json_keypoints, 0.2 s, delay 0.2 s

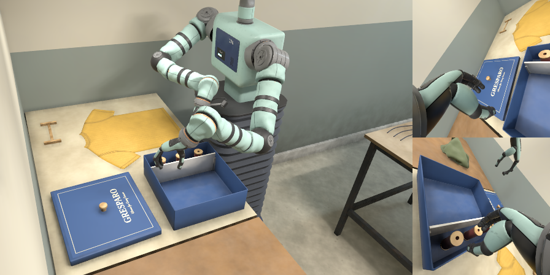R 283 173 153, -1 1 -100, 84 54 0, 41, tips 13 12 105, 17 66 106, 4 66 105. L 489 399 231, 0 0 -100, -87 50 0, 43, tips 12 -11 104, 18 -67 105, 3 -68 105. Base. Camera 846 1207 923, -43 -72 -55, -88 46 8
{"right": {"points": [283.3, 172.3, 272.9, 256.9, 156.9, 152.9, 308.2, 189.9, 152.9], "thumb": [12.9, 12.4, 104.7], "index": [17.4, 65.9, 105.5], "middle": [3.8, 66.0, 105.4]}, "left": {"points": [488.9, 399.2, 350.9, 461.2, 414.4, 230.9, 516.0, 382.8, 230.9], "thumb": [12.4, -11.4, 104.5], "index": [17.8, -67.0, 105.4], "middle": [3.4, -67.6, 105.3]}, "base": [0.0, 0.0, 0.000]}

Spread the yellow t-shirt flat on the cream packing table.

{"right": {"points": [285.4, 175.2, 271.5, 258.8, 159.4, 151.6, 310.1, 192.4, 151.4], "thumb": [12.2, 12.3, 104.7], "index": [17.3, 66.1, 105.5], "middle": [3.8, 65.9, 105.4]}, "left": {"points": [491.2, 401.9, 349.0, 463.2, 417.0, 229.0, 518.2, 385.2, 229.0], "thumb": [12.5, -11.2, 104.5], "index": [17.8, -66.4, 105.4], "middle": [3.4, -67.7, 105.3]}, "base": [-17.7, -15.4, -0.048]}
